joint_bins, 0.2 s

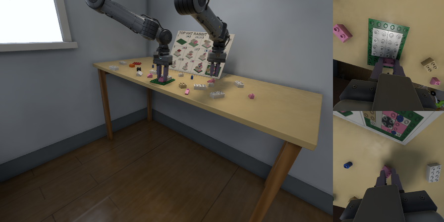R joints 2 3 -2 74 -11 -75 -26, 420 -240 789, 0 0 -100, 63 -77 0, 18. L joints -13 -3 -58 77 34 -69 36, 167 -59 773, 0 0 -100, 18 -98 0, 30. Torso joints 614. Base. Camera -490 -669 1026, 67 58 -46, 67 -74 5

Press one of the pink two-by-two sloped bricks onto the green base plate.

128 128 128 128 128 128 128 48 127 127 130 124 125 132 129 0 128 128 128 128
